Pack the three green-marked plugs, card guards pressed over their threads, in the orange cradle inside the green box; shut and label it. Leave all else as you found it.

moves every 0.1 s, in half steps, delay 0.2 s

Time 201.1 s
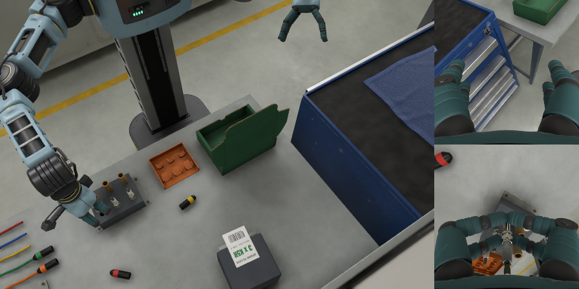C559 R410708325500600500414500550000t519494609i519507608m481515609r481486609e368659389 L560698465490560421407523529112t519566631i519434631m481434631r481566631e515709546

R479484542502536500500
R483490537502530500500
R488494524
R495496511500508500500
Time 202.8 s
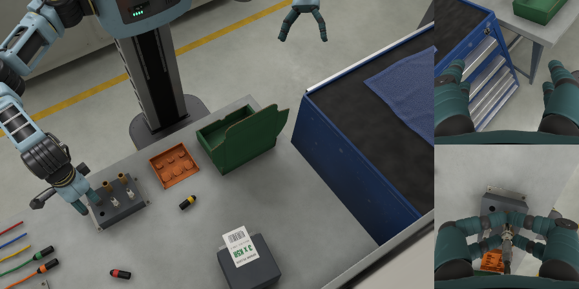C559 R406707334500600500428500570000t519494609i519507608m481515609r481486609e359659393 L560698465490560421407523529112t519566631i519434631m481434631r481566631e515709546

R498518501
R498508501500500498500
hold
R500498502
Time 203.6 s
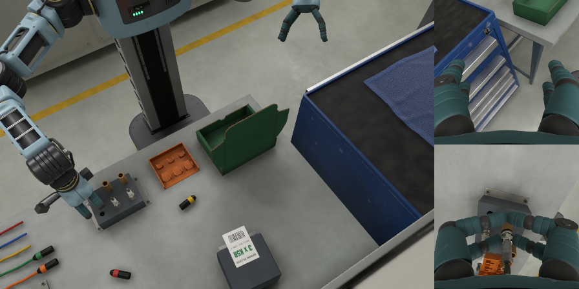C559 R406713333500600500428500570000t519494609i519507608m481515609r481486609e358661393 L560698465490560421407523529112t519566631i519434631m481434631r481566631e515709546

Rt500496500i500503500m500500499r500500499
Rt500490501i500509501m500503500r500496500
Rt500487501i500513501m500506500r500493500
Rt500490500
hold
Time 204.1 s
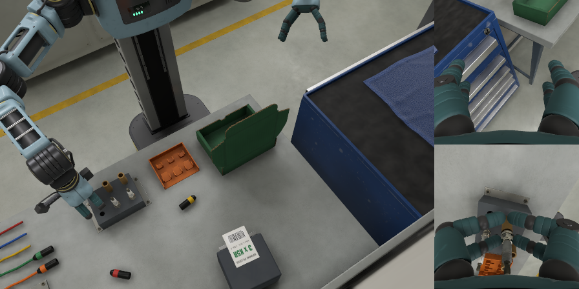C559 R406713333500600500428500570001t519491609i519509608m481515609r481485609e358661393 L560698465490560421407523529112t519566631i519434631m481434631r481566631e515709546

hold
Rt500499500
R500500502
R499508504
R499518504
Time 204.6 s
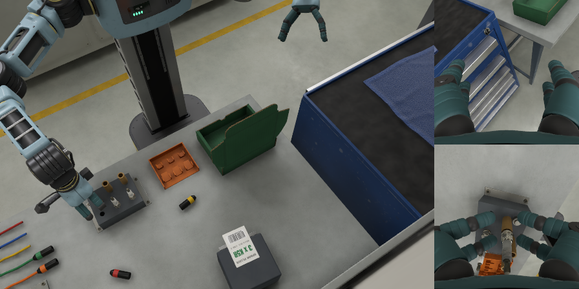C559 R406713333500600500428500570025t519479609i519521610m481521609r481479609e358661393 L560698465490560421407523529112t519566631i519434631m481434631r481566631e515709546

R500526502
R500528502
R500526502
R500524502
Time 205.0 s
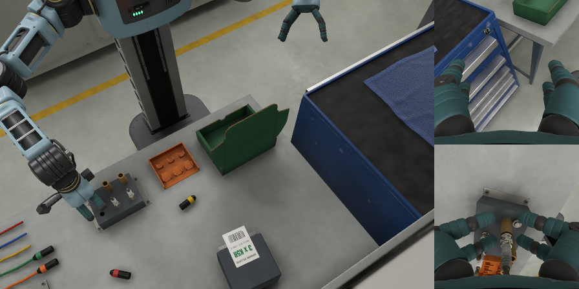C559 R406715334500600500428500570025t519479609i519521610m481521609r481479609e358662393 L560698465490560421407523529112t519566631i519434631m481434631r481566631e515709546

R500522502
R500520502
R498524501
R498528500
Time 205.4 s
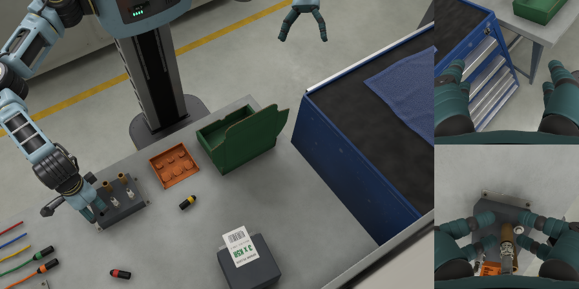C559 R407719334500600500428500570025t519479609i519521610m481521609r481479609e359663393 L560698465490560421407523529112t519566631i519434631m481434631r481566631e515709546

R498530500
R498534500
R496534499499500504500
R496530499
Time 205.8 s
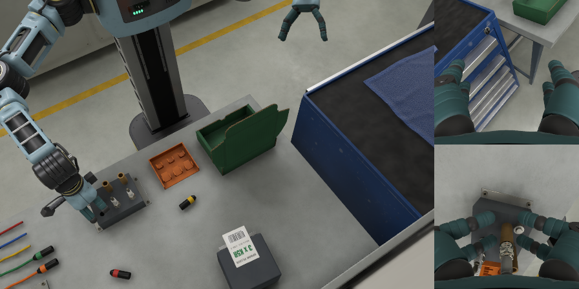C559 R407719334502600500428501570025t519479609i519521610m481521609r481479609e359663393 L560698465490560420407523529112t519566631i519434631m481434631r481566631e515709546

R496512499
R496490499
R497472497
R498456500
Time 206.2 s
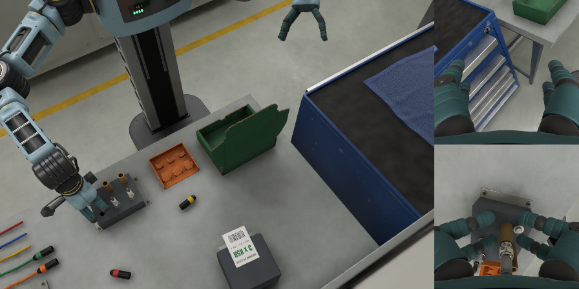C559 R407719334502600501429501570025t519479609i519521610m481521609r481479609e359663393 L560698466490560420407523529112t519566631i519434631m481434631r481566631e515709546

R499460504
R499474506
hold
hold
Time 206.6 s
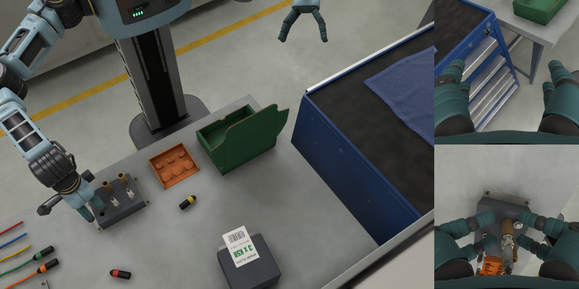C559 R407714333500600500428500570025t519479609i519521610m481521609r481479609e358662393 L560698464490560421407523529112t519566631i519434631m481434631r481566631e515709546

hold
hold
hold
Rt500505500i500495500m500495500r500505500
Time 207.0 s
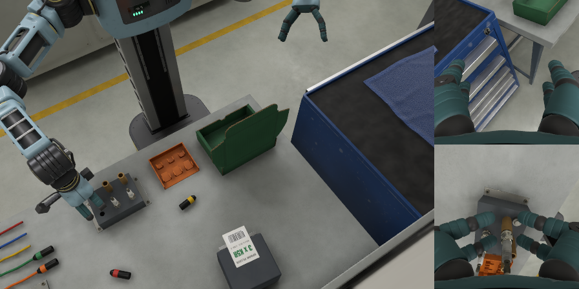C559 R406713334500600500428500570025t519479609i519521610m481521609r481479609e358661393 L560698465490560421407523529112t519566631i519434631m481434631r481566631e515709546

hold
Rt500505500i500495500m500495500r500505500
Rt500505500i500495500m500495500r500505500
Rt500505500i500495500m500495500r500505500
Rt500505500i500495500m500497500r500505500
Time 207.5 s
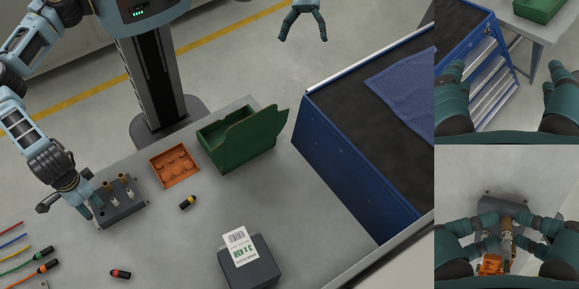C559 R406713334500600500428500570016t519484609i519516609m481517609r481483609e358661393 L560698465490560421407523529112t519566631i519434631m481434631r481566631e515709546

Rt500505500i500495499m500500499r500500499
Rt500505500i500495500
Rt500505500i500495500m500500499
Rt500504500i500495500
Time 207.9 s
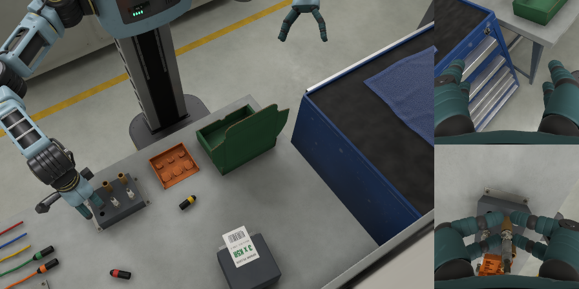C559 R406713334500600500428500570004t519490609i519511609m481515610r481486610e358661393 L560698465490560421407523529112t519566631i519434631m481434631r481566631e515709546

Rt500503497i500495496m500493496r500508496
Rt500504495i500492492m500489493r500511493
R500494502t500501498i500497496m500495497r500505497
R500486502t500499500i500500499m500498499r500502499
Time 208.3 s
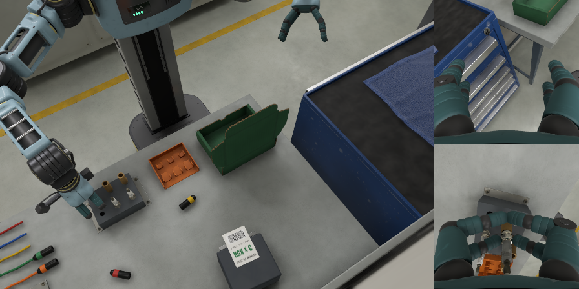C559 R406713334500600500428500570000t519494609i519507610m481515609r481486609e358661393 L560698465490560421407523529112t519566631i519434631m481434631r481566631e515709546

R500470502t500499500i500501500
R500448502t500499500
R507432506498496500500
R519426515492488498500t500506495i500491492m500488491r500512491
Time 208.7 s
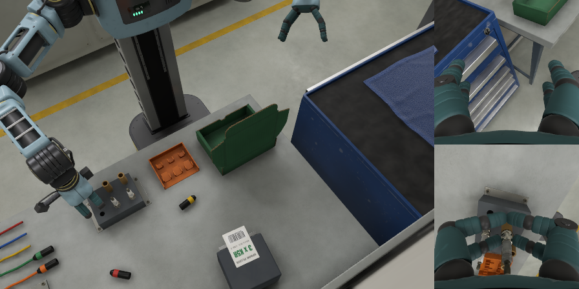C559 R406711334500600500428500570000t519493608i519507608m481514609r481486609e358661393 L560698465490560421407523529112t519566631i519434631m481434631r481566631e515709546

R540438529484478498500t500512489i500482482m500480481r500520481e489476503
R561462544476466496500t500513488i500481480m500478478r500522478e482484508
R579484557470456495500t500508493i500487487m500481484r500518484e481498510
R585496563469452492500t500505496i500491492m500485489r500515489e484504508
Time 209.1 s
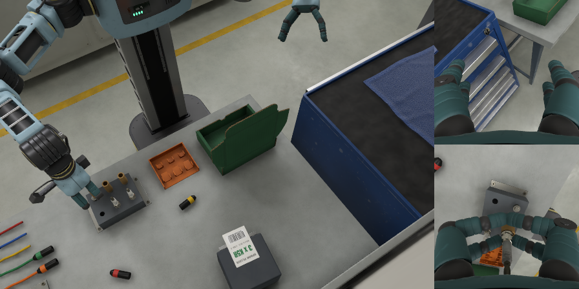C559 R409700335501600496425503566000t519495606i519505606m481513608r481487608e358657393 L560698465490560421407523529112t519566631i519434631m481434631r481566631e515709546

R587500563467450492500t500502498i500496495m500489493r500511493
R587500563467450492500t500499500i500500498m500494496r500506496
R587500563467450492500t500496502i500505502m500498499r500502499
R589500564467450492500t500496502i500505502m500499499r500501499
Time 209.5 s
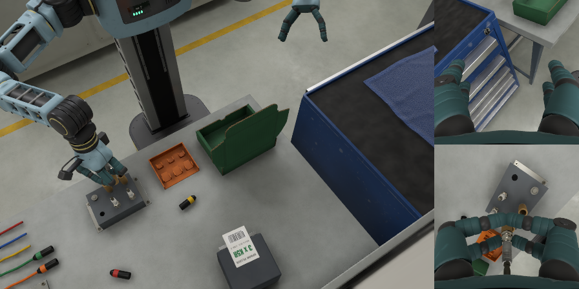C559 R423698344507597478410516542000t519494606i519505606m481513608r481487608e355657395 L560698465490560421407523529112t519566631i519434631m481434631r481566631e515709546

R590500562467450492500m500498499r500502499
R588502561467450492500t500505496i500492494m500488492r500512492
R588502561467450492500t500512489i500483484m500480482r500520482
R588502561467450492500t500515486i500480478m500476475r500523475
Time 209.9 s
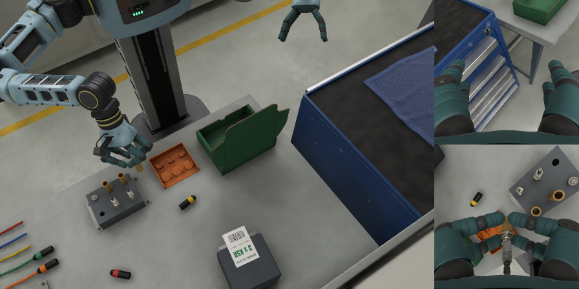C559 R439698354519591463404524510003t519490608i519510607m481515609r481486609e355658395 L560698465490560421407523529112t519566631i519434631m481434631r481566631e515709546

R586500561467450492500t500510491i500486486m500478478r500522478
R586500561467450492500t500507494i500490491m500481483r500519483
R575516554469454492500t500504497i500494495m500485488r500515488
R558542541477464494500t500501500i500498499m500489492r500511492
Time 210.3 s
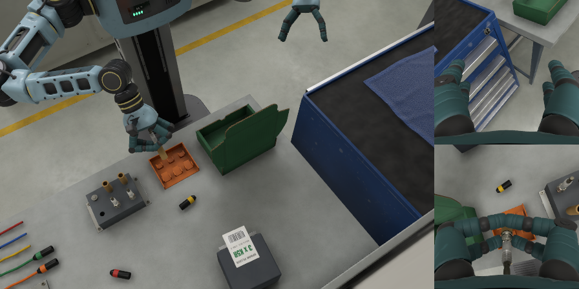C559 R455698364535581454407527477000t519495604i519504603m481513608r481488608e359661393 L560698465490560421407523529112t519566631i519434631m481434631r481566631e515709546

R534564527484478496500t500498501i500502501m500493495r500507495e515526500
R515576514t500495503i500506504m500498499r500502499
R502566507t500495503i500507504m500499499r500501499
R498540501t500500501i500501500m500494496r500506496
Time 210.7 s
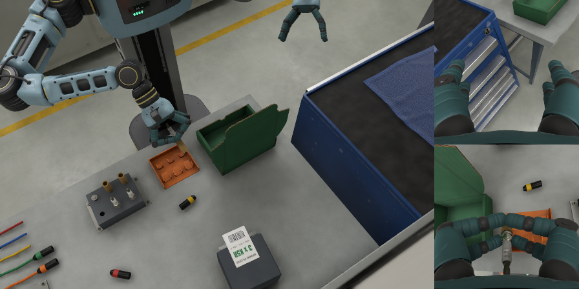C559 R466704371548573451415524452000t519493605i519506604m481513608r481487608e363665392 L560698465490560421407523529112t519566631i519434631m481434631r481566631e515709546

Rt500509493i500488490m500484487r500516487
Rt500515486i500480479m500477477r500523477
Ri500483482m500477476r500523476
Rt500508494i500489491m500480482r500520481
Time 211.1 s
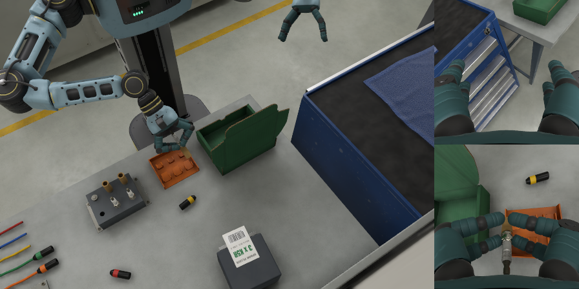C559 R467712372549572451416524451002t519491607i519509606m481514608r481487608e364668392 L560698465490560421407523529112t519566631i519434631m481434631r481566631e515709546

Rt500505496i500493494m500483486r500517485
Rt500502499i500497498m500487491r500513490
Rt500499501i500501501m500491494r500509494
Rt500496502i500505503m500495497r500505497
Rt500494503i500508504m500499499r500501499
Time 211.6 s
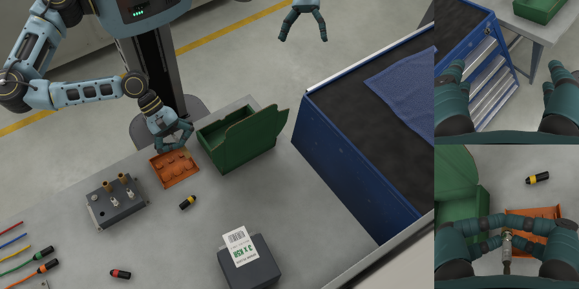C559 R467712372549572451416524451000t519494605i519505603m481513608r481487608e364668392 L560698465490560421407523529112t519566631i519434631m481434631r481566631e515709546

Ri500506504
Rt500504497i500494496m500488492r500512492
Rt500513490i500483485m500480482r500520482
Rt500515486i500480479m500477476r500523476
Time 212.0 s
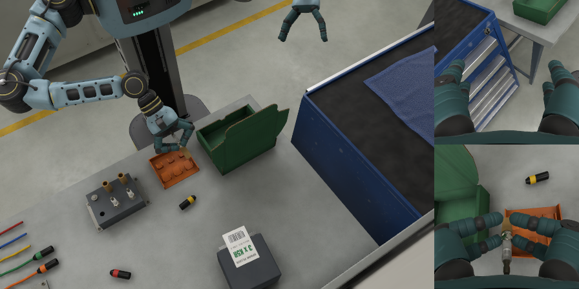C559 R467712372549572451416524451007t519488607i519511606m481514609r481486609e364668392 L560698465490560421407523529112t519566631i519434631m481434631r481566631e515709546

Rt500510491i500486486
Rt500507494i500490491m500480482r500520481
Rt500504497i500494495m500484487r500517486
Rt500501499i500498498m500487491r500513490
Rt500498501i500502501m500491494r500509494
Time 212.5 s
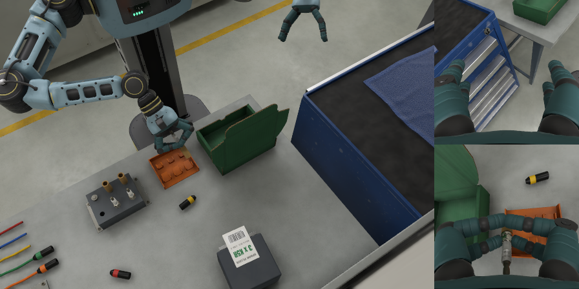C559 R467712372549572451416524451000t519494604i519504602m481513608r481488608e364668392 L560698465490560421407523529112t519566631i519434631m481434631r481566631e515709546

Rt500495503i500506504m500496498r500504498
Rt500494504i500508505m500499499r500501499
Rt500498502i500503503m500496498r500504498
Rt500508495i500490493m500485489r500515489
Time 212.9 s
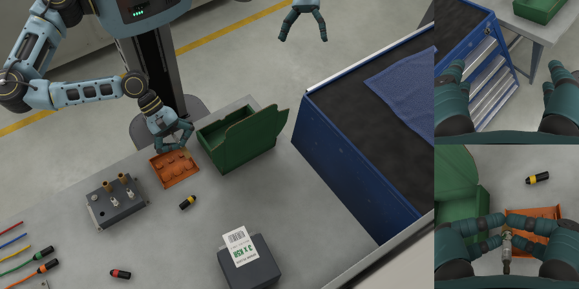C559 R467712372549572451416524451001t519491606i519508604m481514609r481486609e364668392 L560698465490560421407523529112t519566631i519434631m481434631r481566631e515709546

Rt500515487i500481482m500478479r500522479
Rt500514487i500481481m500477476r500523475
Rt500508493i500488489m500479479r500521479
Rt500505496i500492494m500482485r500518484
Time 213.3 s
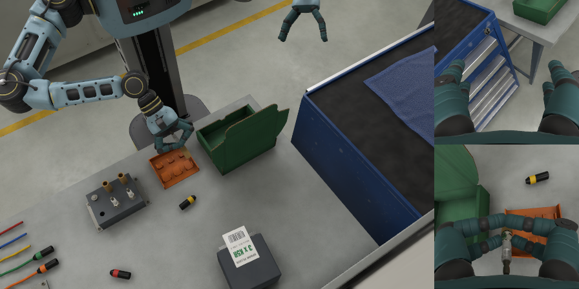C559 R467712372549572451416524451000t519495604i519504602m481513608r481488608e364668392 L560698465490560421407523529112t519566631i519434631m481434631r481566631e515709546

Rt500502498i500496497m500486489r500514489
Rt500499501i500500501m500490493r500510493
Rt500496502i500504503m500494496r500506496
Rt500494504i500508505m500499499r500501499
hold
Rt500505496i500494495m500488491r500513491
Rt500514488i500483483m500479481r500521481
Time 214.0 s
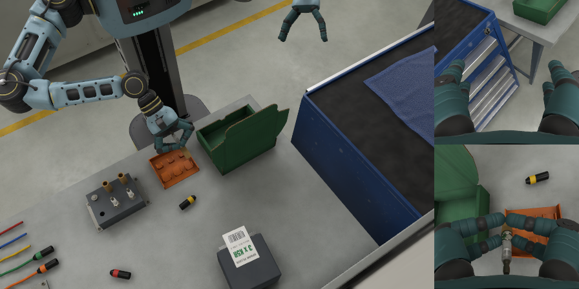C559 R467712372549572451416524451002t519490607i519508605m481514609r481486609e364668392 L560698465490560421407523529112t519566631i519434631m481434631r481566631e515709546

Rt500515486i500480479m500477476r500523476
Rt500509493i500487489m500478480r500521479
Rt500505495i500492493m500482484r500518483
Rt500503498i500496497m500485489r500515488
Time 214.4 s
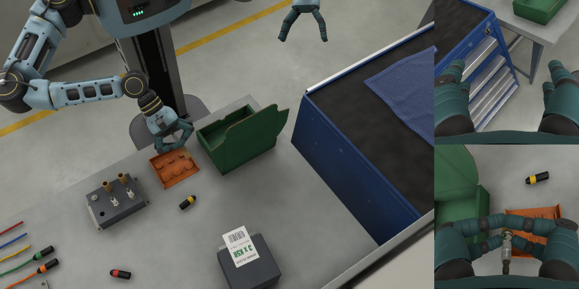C559 R467712372549572451416524451000t519494604i519504601m481513608r481488608e364668392 L560698465490560421407523529112t519566631i519434631m481434631r481566631e515709546

R499500498t500499500i500499500m500489493r500511492
R505512487500498500500t500497502i500504502m500493496r500507495
R515526475t500494504i500508505m500498499r500502499
R519536466m500499499r500501499
R521538464t500504498i500496497m500489492r500512492
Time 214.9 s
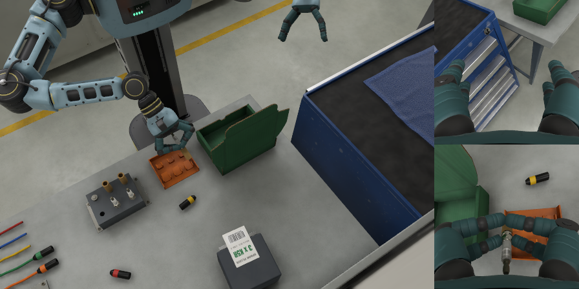C559 R467713371549572452416524451000t519491606i519506603m481513609r481487609e364668392 L560698465490560421407523529112t519566631i519434631m481434631r481566631e515709546

R515532473t500513489i500484485m500480482r500520481
R508524485t500515485i500480479m500476475r500523475
R498518500t500509492i500487488m500478478r500522478
R494512509t500506495i500491493m500483485r500517485
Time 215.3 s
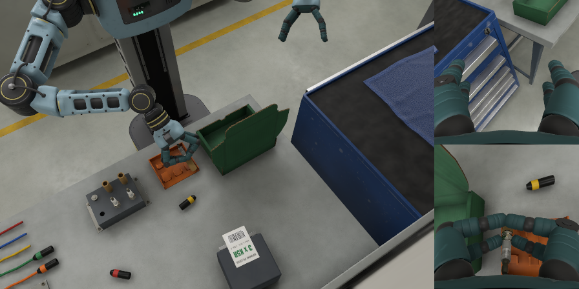C559 R471720365549572452417524450000t519494604i519504601m481513608r481488608e367671392 L560698465490560421407523529112t519566631i519434631m481434631r481566631e515709546

R491514512t500503498i500495497m500486489r500514489
R491514512t500499500i500499500m500490493r500510493
R491514512t500497502i500503503m500494497r500505497
R491514512t500495504i500508505m500499500r500501500
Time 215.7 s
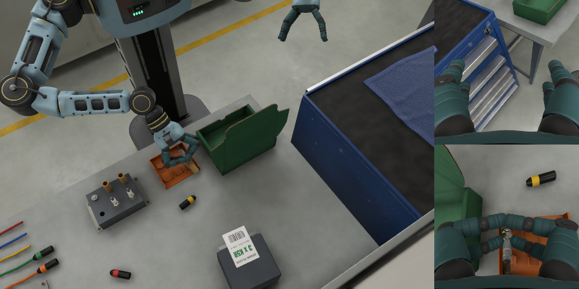C559 R470722366550572452417524450000t519494604i519504602m481511607r481489607e367672392 L560698465490560421407523529112t519566631i519434631m481434631r481566631e515709546

R493514511t500495503m500501500r500499500
R493514511t500501500i500501500m500496497r500504497
R493514511t500509493i500488490m500487490r500513490
R494514509t500500501i500501502m500497502r500502502
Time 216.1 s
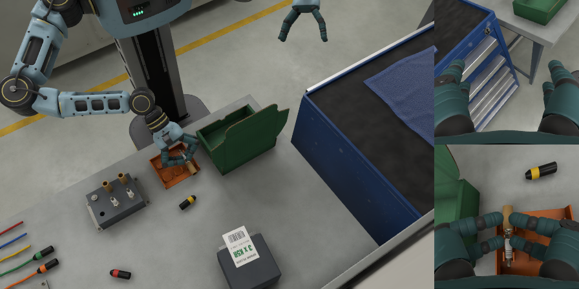C559 R469725368550572452417524450006t519489608i519511606m481511607r481489607e366673393 L560698465490560421407523529112t519566631i519434631m481434631r481566631e515709546

Rt500499504i500503505m500499505r500501505
R497506503i500503506m500499504
Rt500501501m500497502r500503502
Rt500503500i500498501
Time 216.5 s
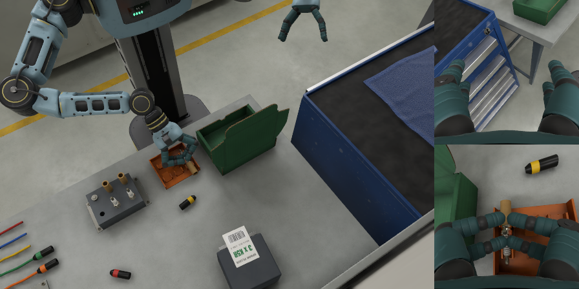C559 R468726369550572452417524450002t519491609i519509607m481507608r481493607e366674393 L560698465490560421407523529112t519566631i519434631m481434631r481566631e515709546

Rt500503500i500497501
Rt500500499i500499499m500498499r500502499
Rt500507494i500489490m500487490r500512491
R500500500t500513487i500481480m500480480r500520481
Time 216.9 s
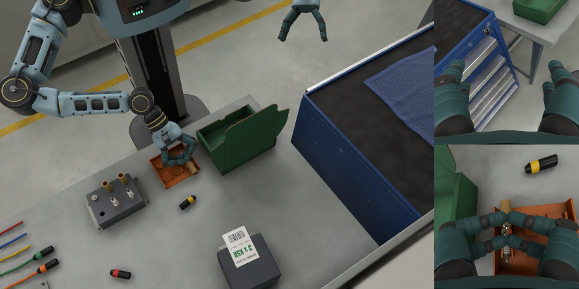C559 R468726369550572452417524450000t519493609i519508609m481506609r481494609e366674393 L560698465490560421407523529112t519566631i519434631m481434631r481566631e515709546

R502486499t500513487i500481479m500479477r500521478
R511480482t500509491i500486485m500483482r500516483
R526478455497498503500t500506494i500490490m500487487r500512488
R538486431497498505500t500502497i500494494m500491491r500508492e543486484
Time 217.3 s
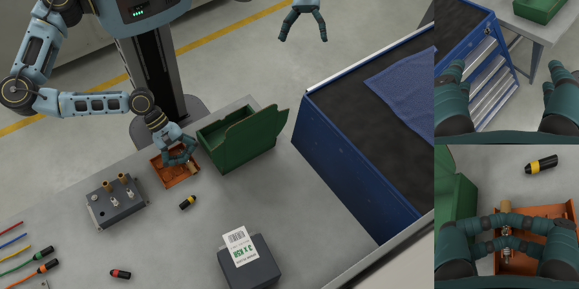C559 R469726369549573452417524450000t519495606i519505606m481505608r481496607e366674393 L560699465490560421407523529112t519566631i519434631m481434631r481566631e515709546

R546490417494496507500t500499499i500499498m500496495r500503496e560486482
R541498426t500497502i500504501m500501499r500499500
R528506447t500496502i500505502m500502500r500497501
R513516472498500501500
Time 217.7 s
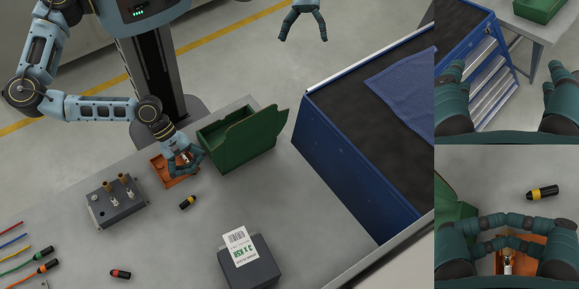C559 R475723357548573451417520449000t519493606i519506606m481506607r481494607e372672391 L560698465490560421407523529112t519566631i519434631m481434631r481566631e515709546

R502524490t500505496i500493494m500492492r500508493
R498524501t500501501i500500502m500501501r500499501
R494514507t500501502i500500503
R491506510t500500503i500501504m500503503
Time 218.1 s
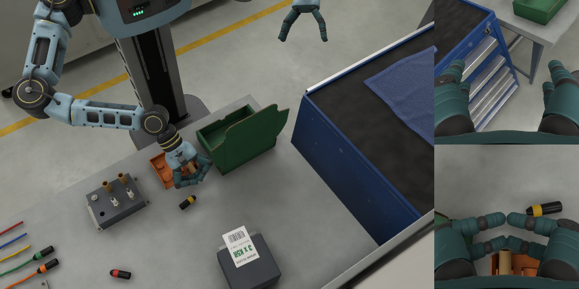C559 R478726352547573451417519448000t519493606i519506605m481506606r481494606e377672390 L560698465490560421407523529112t519566631i519434631m481434631r481566631e515709546

R491500512t500502501i500499502
R490500514t500504496i500493494m500494494r500505494
R491500512t500510489i500484483m500484483r500515484
R491500510t500512488i500482481m500483481r500517482
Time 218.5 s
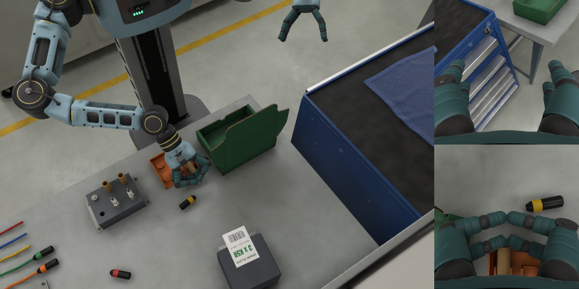C559 R477728354547573451417519448000t519493609i519507609m481508609r481492608e376673390 L560698465490560421407523529112t519566631i519434631m481434631r481566631e515709546

R491498510t500507493i500488488m500489490r500511490
Rt500504496i500493493m500494495r500506495
R495498505t500500499i500497497m500498498r500502499
R498498501t500497501i500502500m500503501r500497502
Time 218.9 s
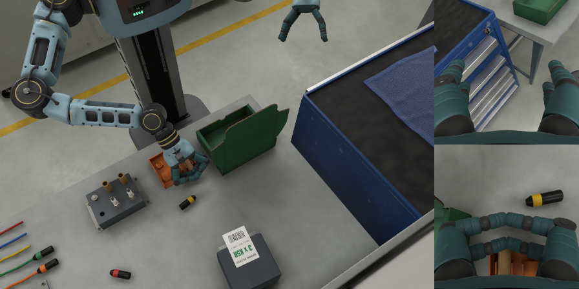C559 R476728355547573451417519448000t519495606i519505605m481505604r481495604e375673391 L560698465490560421407523529112t519566631i519434631m481434631r481566631e515709546

R501496496t500496502i500505502m500505503r500495503
R503486495
R503472495t500502499i500498499m500498499r500502499
R500468498t500510493i500487489m500487489r500513489
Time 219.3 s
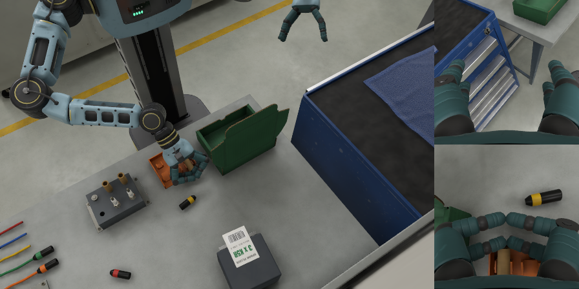C559 R476727355547573451417519448001t519491607i519508606m481508606r481491606e375673391 L560698465490560421407523529112t519566631i519434631m481434631r481566631e515709546

Rt500515486i500480479m500480478r500520479
Rt500511489i500484483m500484483r500516483
Rt500498504i500503505m500504505r500496505
Rt500497505i500504506r500495506
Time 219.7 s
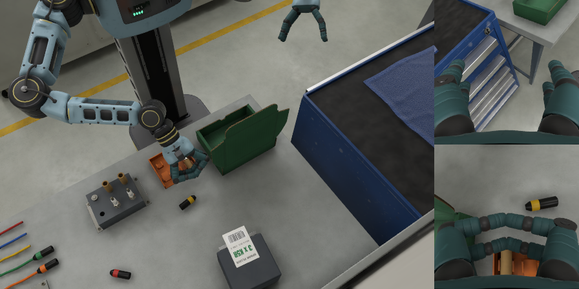C559 R476723355547573451417519448000t519495605i519504603m481504603r481495603e375672390 L560698465490560421407523529112t519566631i519434631m481434631r481566631e515709546

Ri500504505m500504505
R496498501500498500500t500490501i500513502m500513502r500488502
R485492500500490506500t500483500i500518501m500517501r500483501
R471486499501478513500t500486500i500514500m500514500r500487500
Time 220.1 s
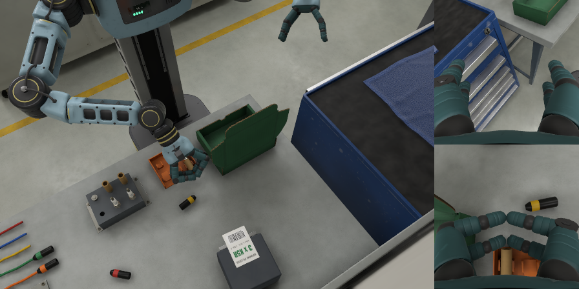C559 R476723355547573451417519448000t519492609i519508609m481509609r481491608e375672390 L560698465490560421407523529112t519566631i519434631m481434631r481566631e515709546

R455480497503464521500m500507500r500493500
R441476496503454528500t500499500i500502500r500498500
R435472494504450532500
R433470496504448532500i500499500m500499500r500501500
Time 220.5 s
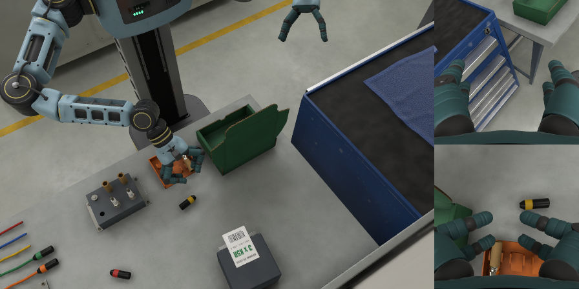C559 R471721354547577458423512437031t519476609i519523609m481524609r481476609e371669390 L560698465490560421407523529112t519566631i519434631m481434631r481566631e515709546

R433470496506446533500t500501500
R433470496506446534500
R433470496506446534500i500499500m500499500r500501500
R435470496504446534500
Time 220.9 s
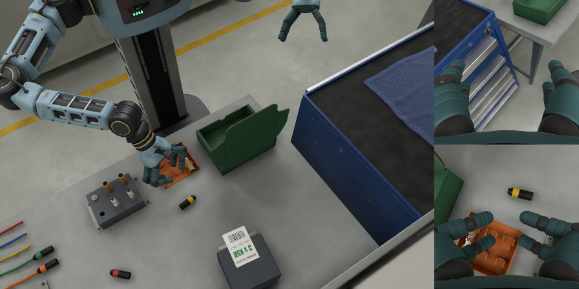C559 R460717354542587474445502417029t519477609i519523609m481523609r481477609e365662391 L560698465490560421407523529112t519566631i519434631m481434631r481566631e515709546

R435470498506446534500t500501500i500499500m500499500r500501500
R435470498506446534500
R435472498506446534500
R435472498504446534500
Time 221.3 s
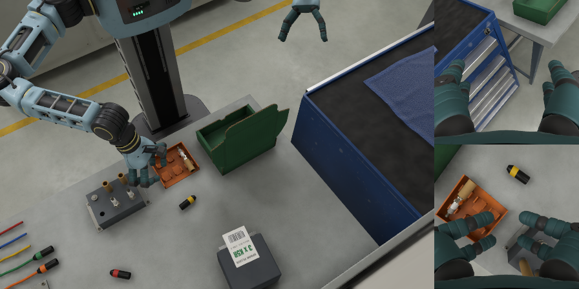C559 R449712353530595487474495404028t519478609i519522609m481522609r481478609e362658391 L560698465490560421407523529112t519566631i519434631m481434631r481566631e515709546

R435472498504448534500
R435472498504448534500
R443476498505454530500
R453480499504462526500
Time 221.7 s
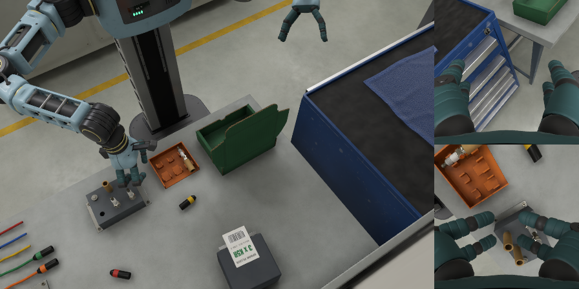C559 R439708353516599496502495400027t519478609i519522609m481522609r481478609e362655391 L560698465490560421407523529112t519566631i519434631m481434631r481566631e515709546

R469488499502476517500e509484498
hold
hold
hold
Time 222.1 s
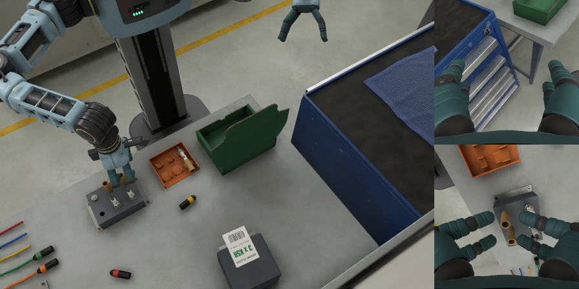C559 R430705353501600500527500404027t519478609i519522609m481522609r481478609e363653391 L560698465490560421407523529112t519566631i519434631m481434631r481566631e515709546

hold
R499534504
R500564506
R500574506
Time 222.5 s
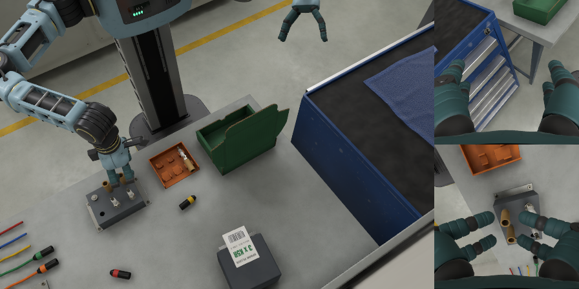C559 R430704353500600500528500404027t519478609i519522609m481522609r481478609e363652391 L560698465490560421407523529112t519566631i519434631m481434631r481566631e515709546

R499558504500500500500
R500534502
hold
hold
